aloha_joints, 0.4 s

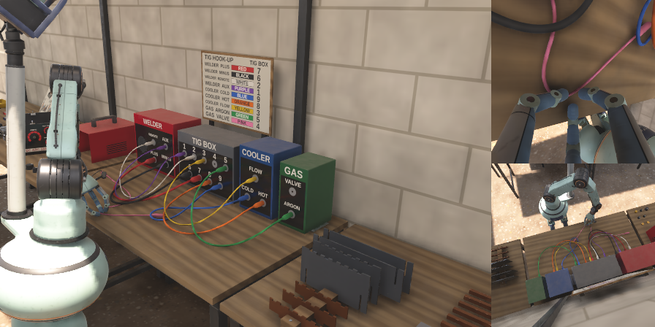R joints -64 40 115 137 -49 33, 228 295 19, 24 -43 -87, -41 -86 30, 20, tips 0 -17 146, 16 9 146, -16 9 147. Torso joints 276. Base. Camera -507 -1253 782, 66 67 -33, 71 -70 1
[-1.110, 0.701, 2.010, 2.392, -0.849, 0.579, 0.14, 0.000, -0.017, 0.146, 0.016, 0.009, 0.146, -0.016, 0.009, 0.147, 0.276, 0.000, 0.000, 0.000]

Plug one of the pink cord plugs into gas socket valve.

[-1.158, 0.786, 1.815, 2.504, -0.953, 0.522, 0.20, 0.000, -0.028, 0.150, 0.016, 0.009, 0.147, -0.016, 0.009, 0.147, 0.276, 0.000, 0.000, 0.000]
